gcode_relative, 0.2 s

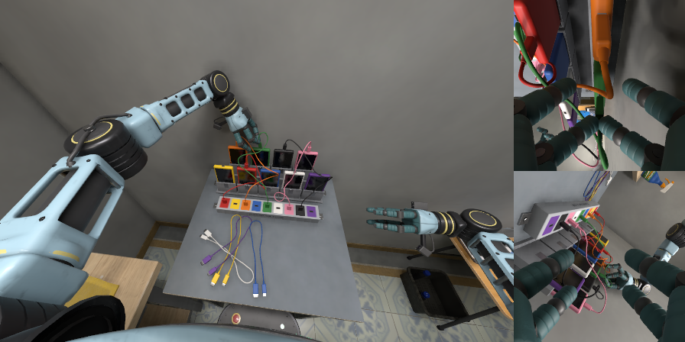R 410 -310 150, 9 97 -21, -58 22 78, 41, tips 19 -29 131, 19 29 131, -19 29 131, -19 -29 131. L 621 84 227, 1 -50 -87, 100 1 1, 38, tips 19 27 131, 19 -27 131, -19 -7 128, -19 7 128. Base. Camera 132 8 621, 66 8 -75, 13 -99 0

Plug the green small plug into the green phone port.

T1 G91 G1 X0.0 Y0.0 Z0.0 A0.0 B0.0 C0.0 S41.3
T2 G91 G1 X0.7 Y-2.2 Z-0.8 A0.0 B0.3 C0.0 S37.3
